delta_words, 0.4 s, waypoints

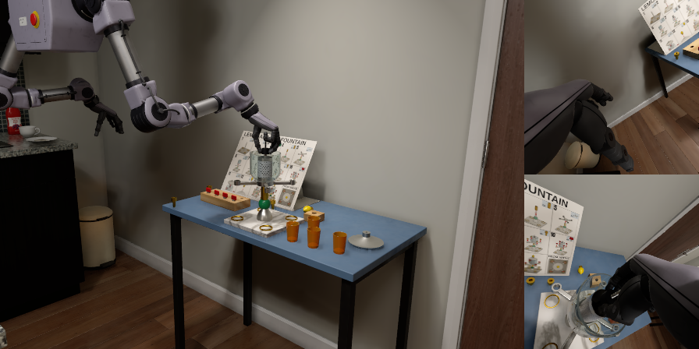R 17 287 1524, -1 100 1, 99 1 16, 20, tips 14 27 124, 22 62 125, 5 61 125, -11 40 58, -27 38 54. L -668 292 1918, 0 100 0, -65 0 -76, 96, tips 15 12 123, 26 -105 124, 5 -106 125, -16 -106 122, -40 -102 103. Base. Camera 562, 0 24 97, 100 -1 0

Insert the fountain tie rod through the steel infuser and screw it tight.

R right 0 tipnear 1 cw 51 close 15t502516496i499492498m500491496r500501499l500502497 L right 0 tipaway 0 B500500500
